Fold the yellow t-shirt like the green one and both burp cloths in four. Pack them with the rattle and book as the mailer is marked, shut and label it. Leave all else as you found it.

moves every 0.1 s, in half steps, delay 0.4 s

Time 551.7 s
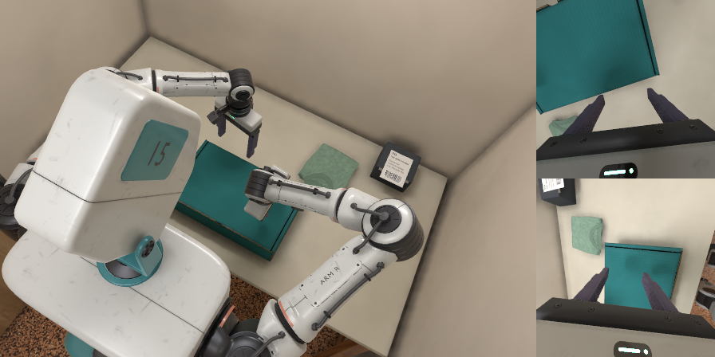C561 R537759372521591534450540423069e573656311 L506766420500600500422500563094e434689400

R590506519521502485500e533560445 L479490485500530500500
R592510520521502485492e528558446 L480492480499530502493
R590510519521504485500 L480492480499528502500
R585510520521504485493 L480492480500528500494
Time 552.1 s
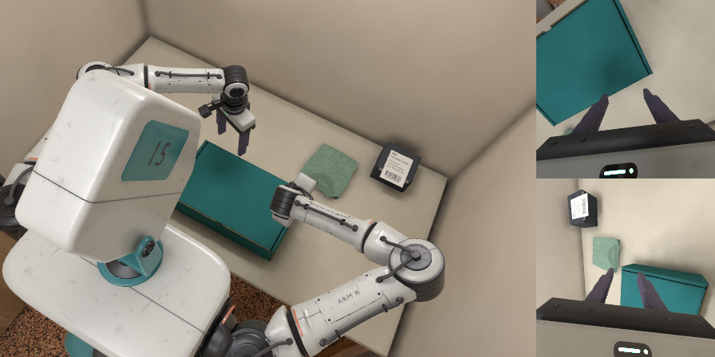C561 R557758375532583546453556432054e585668298 L503762418500600500436500577081e430687401

R580512519521502485500 L480494480500530500500e478488503
R577512517521502485497e510538470 L481496481499530502496
R573514516519500487500 L484500481499530502500
R567514517519496487500 L484502481500530500500
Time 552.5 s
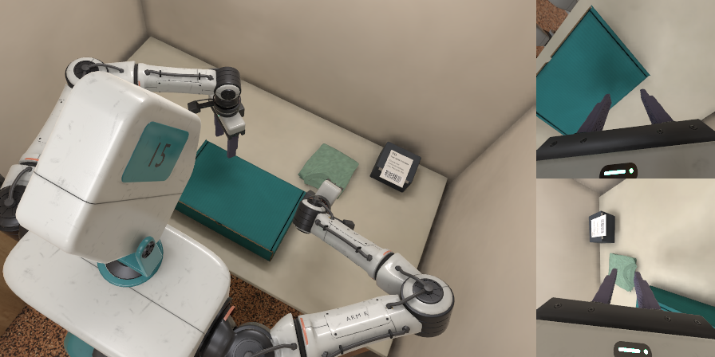C561 R580760380542569559459572444032e592682285 L498760414500600500457500590062e423685402

R562514513519494487500 L484500481498530499500
R562514511519492487500 L485500479497530500494
R560516509518492489500 L485500479499530502500
R556518509518492489500 L487500481500530500500
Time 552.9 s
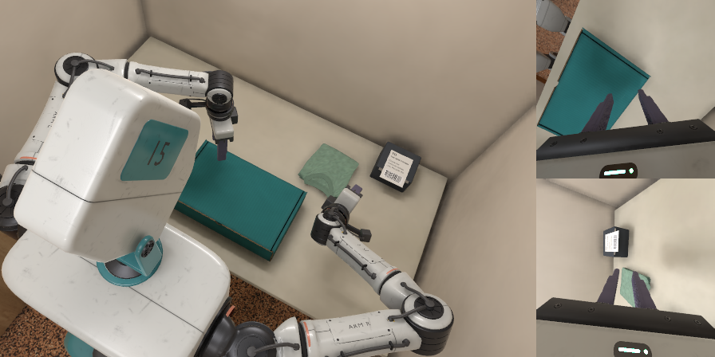C561 R595763383549557567466582455029e593688281 L494759410500600501477499597058e420684403

R552520511518492489500 L486500482500530500500
R545520513518492489496 L486500482500530500495
R537520517518492489500e493536517 L489500482500530500500
R532520521518492489500 L490500483499530502500
